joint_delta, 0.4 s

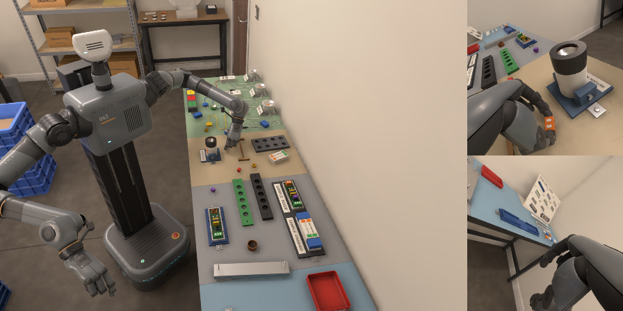R joints -2 72 -10 118 32 -42 32, 585 -391 156, 32 -14 -94, 94 19 29, 29, tips 16 15 123, 26 77 125, 6 44 75, -13 40 67. L joints -45 59 29 113 104 -76 -54, 259 464 22, -25 -16 -95, -69 72 7, 8, tips 16 -29 123, 25 -63 125, 6 -45 64, -13 -42 57. Torso joints 651. Base. Camera 1154 -430 1050, -52 55 -65, 72 69 0

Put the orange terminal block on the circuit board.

R499500501500500501500501t500500500i500500500m500500500r500500500 L445481605580504494598492t502489497i499511497m500500500r500501500 B500500500
